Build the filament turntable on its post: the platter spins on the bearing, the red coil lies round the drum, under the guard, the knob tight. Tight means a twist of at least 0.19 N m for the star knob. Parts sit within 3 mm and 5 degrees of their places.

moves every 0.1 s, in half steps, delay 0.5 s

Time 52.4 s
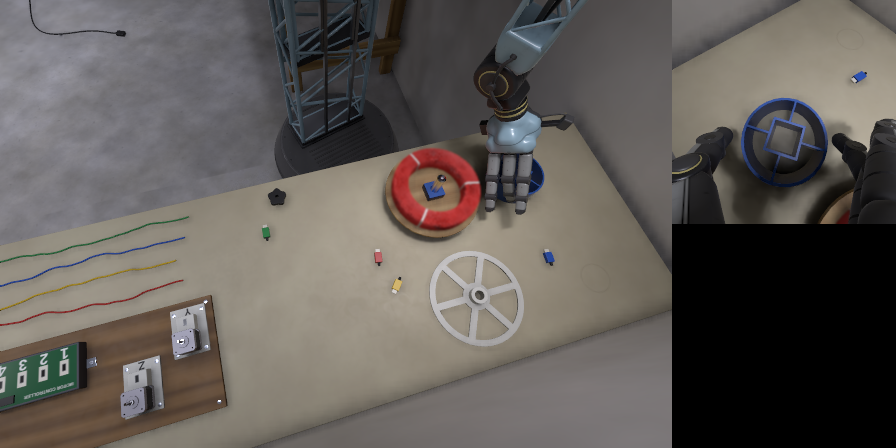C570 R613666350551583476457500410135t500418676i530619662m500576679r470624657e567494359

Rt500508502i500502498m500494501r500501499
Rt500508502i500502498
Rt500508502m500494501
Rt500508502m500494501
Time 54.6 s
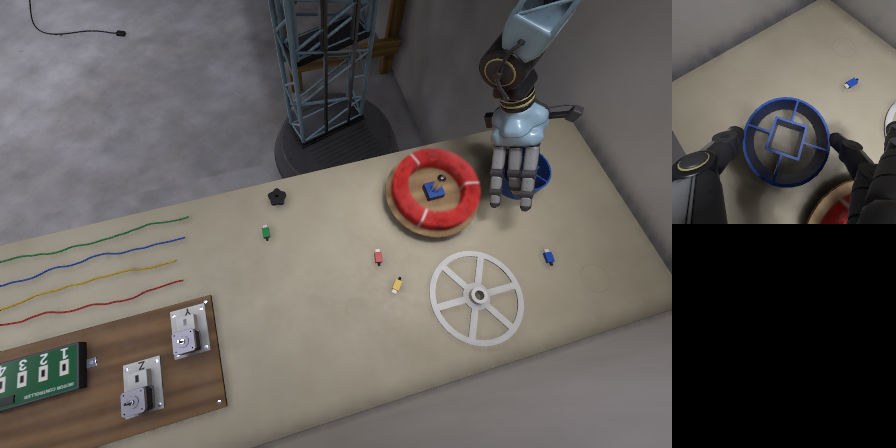C570 R612656350550583475456500410115t500434680i530626656m500572680r470625657e564483362

R404464478500532500500e454464507
R400480478500534500500e459480500
R402494478500532500500e464492493
R411502480500530500500e469502488
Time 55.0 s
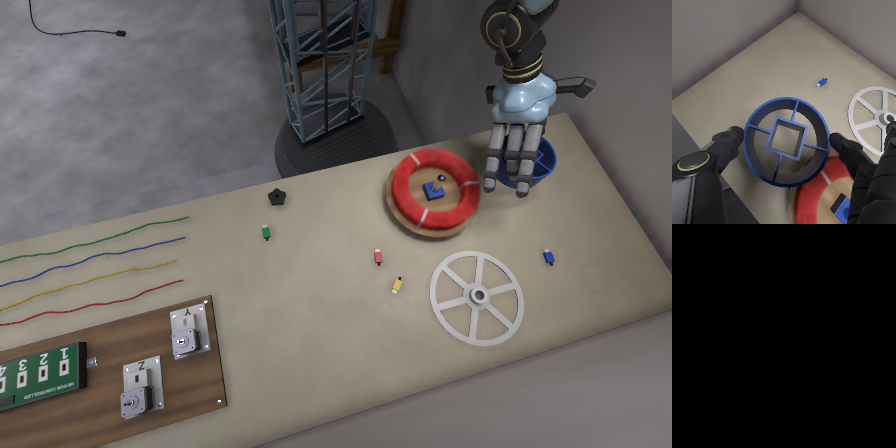C570 R599638347546583468443500418115t500434680i530626656m500572680r470625657e556466367

R424506484500526500500e475508486
R439510487500520502500
R455508490500516502500
R470506493498512500500
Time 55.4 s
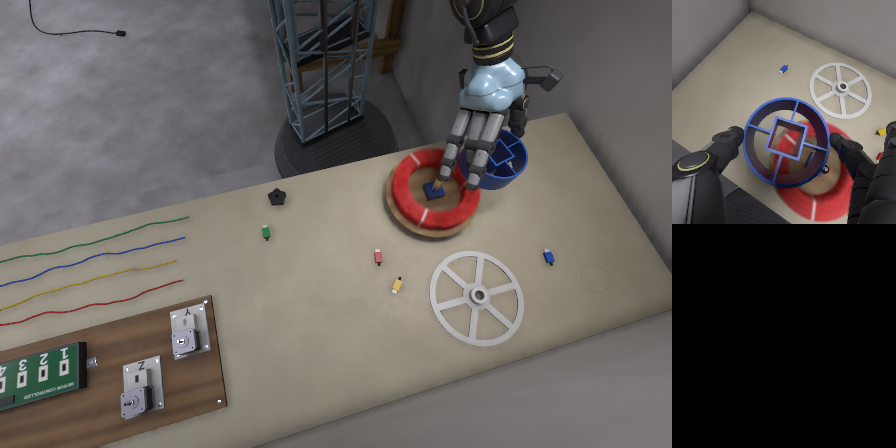C570 R578633342537583458425500434115t500434680i530626656m500572680r470625657e546461367

R483504497498506500500
R491502498
hold
R498500500
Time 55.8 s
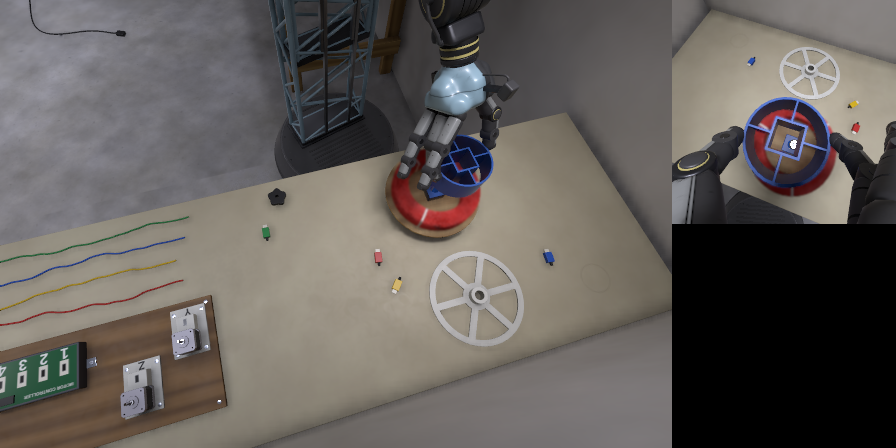C570 R564635338530583453415500447115t500434680i530626656m500572680r470625657e541462364

hold
hold
hold
hold
